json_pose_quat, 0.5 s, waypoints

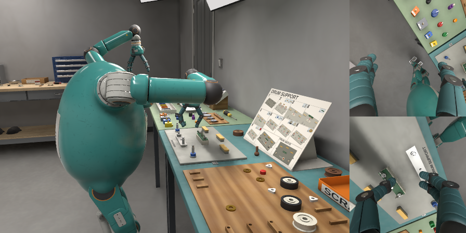R 381 19 106, -6 1 -100, -80 60 5, 49, tips 0 -34 146, 12 32 147, -12 32 147. L 249 542 348, 5 2 -100, 65 -76 2, 126, tips 0 75 145, 12 -74 147, -12 -74 147. Base. Camera -123 -1192 469, 32 92 -24, 94 -34 -2
{"right": {"position": [0.381, 0.019, 0.106], "rotation": [0.024, 0.447, -0.894, -0.017], "gripper": 0.049, "thumb": [0.000, -0.034, 0.146], "index": [0.012, 0.032, 0.147], "middle": [-0.012, 0.032, 0.147]}, "left": {"position": [0.249, 0.542, 0.348], "rotation": [0.001, 0.939, 0.344, 0.027], "gripper": 0.126, "thumb": [0.000, 0.075, 0.145], "index": [0.012, -0.074, 0.147], "middle": [-0.012, -0.074, 0.147]}, "base": [0.000, 0.000, 0.000]}

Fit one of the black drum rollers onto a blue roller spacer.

{"right": {"position": [0.430, -0.154, 0.105], "rotation": [0.019, 0.382, -0.924, -0.012], "gripper": 0.065, "thumb": [0.000, -0.042, 0.146], "index": [0.012, 0.041, 0.147], "middle": [-0.012, 0.041, 0.146]}}
